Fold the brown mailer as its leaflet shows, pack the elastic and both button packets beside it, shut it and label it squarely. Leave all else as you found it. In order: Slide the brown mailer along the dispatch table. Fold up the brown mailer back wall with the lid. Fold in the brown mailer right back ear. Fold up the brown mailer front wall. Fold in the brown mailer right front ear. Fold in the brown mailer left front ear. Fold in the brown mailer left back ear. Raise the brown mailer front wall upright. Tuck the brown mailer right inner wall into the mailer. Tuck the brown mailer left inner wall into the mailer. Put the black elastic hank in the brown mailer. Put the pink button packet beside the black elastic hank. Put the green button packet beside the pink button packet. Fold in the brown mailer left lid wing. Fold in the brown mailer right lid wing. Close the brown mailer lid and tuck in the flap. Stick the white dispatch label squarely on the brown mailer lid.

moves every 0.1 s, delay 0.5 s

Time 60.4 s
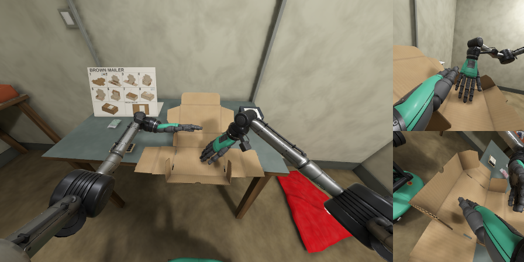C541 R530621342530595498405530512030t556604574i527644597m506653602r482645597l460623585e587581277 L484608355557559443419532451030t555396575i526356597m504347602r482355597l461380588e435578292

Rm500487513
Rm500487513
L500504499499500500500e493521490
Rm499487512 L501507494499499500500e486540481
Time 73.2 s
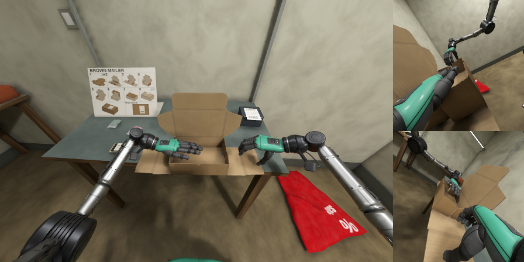C541 R556615347461591514414459531067t517502624i521584625m504585625r487585622l472587609e601589253 L481625340545588486411545492029t555396574i526356597m504347601r482355597l460379588e424597268

R501514514 Lt501500500
R501512504
R500508497 Lt501500500
R500507492500502500500 L500510499
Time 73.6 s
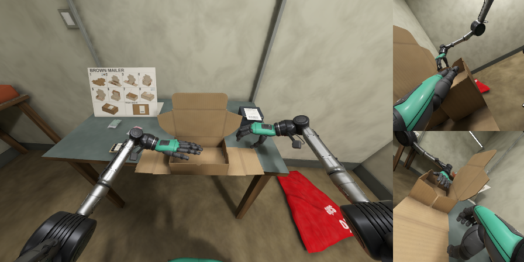C541 R557617367461591513414459529060t515509624i521584625m504585625r487585622l472587609e590581275 L481625340545588486411545492030t556396575i526356597m504347601r482355597l460379588e424598268

R501506489 Ll500498497
R501506487499502501500t504496501 Lt501501500
R501505486499503500500
R500505486499503500500t506493501 Lt500501500
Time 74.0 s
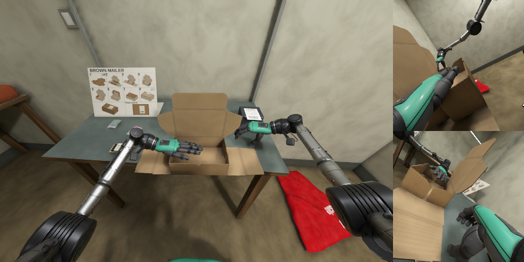C541 R558620370462591514414459529058t514511624i521584625m504585625r487585622l472587609e587579279 L481625340545588486411545492030t556396574i526356597m504347601r482355597l460379588e424598269

R501505486499503501500t506491501 Lt499500500
R501505487499502501500t507490501 Lt502501500
R501505491t508490500 Lt504501500
Rt508489500 Lt503501500
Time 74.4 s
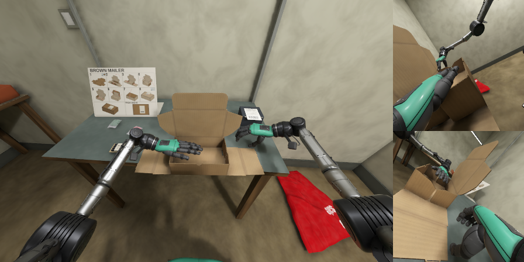C541 R558620366462591515414459532055t511514624i521584625m504585625r487585622l472587609e591584271 L481625340545588486411545492030t556396574i526356597m504347601r482355597l461379588e424598268

Rt508489500
R499506498t508488500 Lt499500500
Rt508488500 Lt498499500
Rt508488500
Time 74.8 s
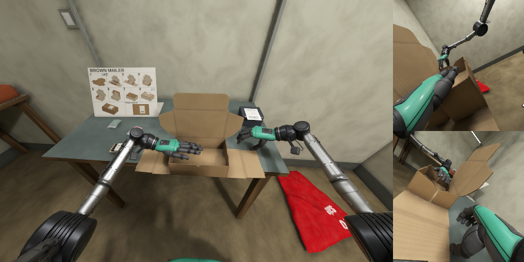C541 R559620362463591517415459534056t512513624i521584625m504585625r487585622l472587609e594586266 L481625340545588486411545492030t556397574i526356597m504347601r482355597l461379588e424597269

R500504498t508488500 Lt499499500
R500496500t509487500 Lt499500500
R502487500499501501500e507496498
R505485485503501504500t504493499 Lt500501501
R508489466507501507500t498502500 Lt499500501
R509494453510501508500t494508500
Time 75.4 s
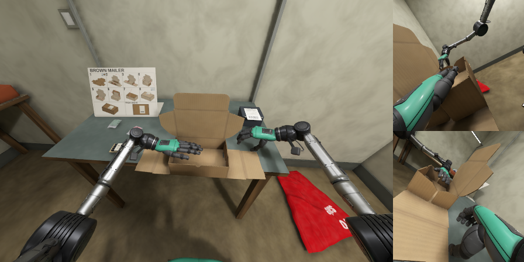C541 R559620362463591517415459534058t514511624i521584625m504585625r487585622l472587609e594586266 L481625340545588486411545492029t555396574i526356597m504347601r482355597l461379588e424598268

R510494449510501509500t494509500
R510496447510501510500t496507500 L500510500500500498500t501501500
R510498448510501510500 L500510501502500498500t503501500
R508505449510501509500 L501509502504500498500t502501500
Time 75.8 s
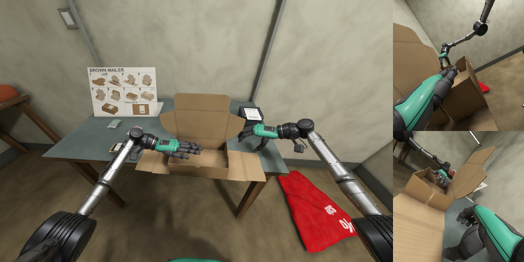C541 R560615357460590519417456534070t522499624i521584625m504585625r487585622l472587609e599588257 L481625340545588486411545492029t553396574i526356597m504347601r482355597l461379588e424598268

R505513451510502509500 L500509502504500498500t501500500
R503521451510503509500 Lt501501500
R502524452510504509500 Lt500501500
R501526454510504508500e469506455
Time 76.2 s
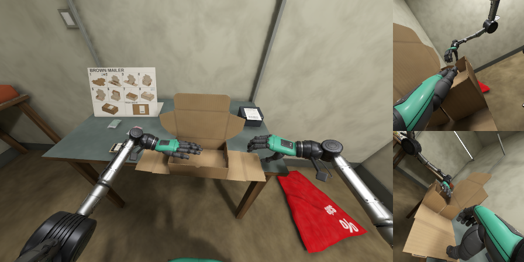C541 R564612337450580533424441528061t516508624i521584625m504585625r487585622l472587609e603593232 L481625340546588487411545493029t552395574i526356597m504347601r482355597l461379588e424598268

R501529460509504507500e471504465 Lt501500500
R501538478506503505500e479506488 L500510499t501500500
R501547497503501503500 Lt499499500
R501549510502500501500 Lt497499500
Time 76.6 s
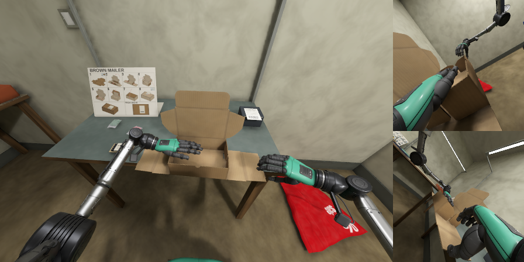C541 R566618317443568546433429521060t515509624i521584625m504585625r487585622l472587609e594598209 L481625341546588491411546495029t554396574i526356597m504347601r482355597l461379588e424598268

R501544513501500500500 Lt497499500
R501527519 Lt496499500
R501510525 Ll500501500
R502501529 Lt498499500
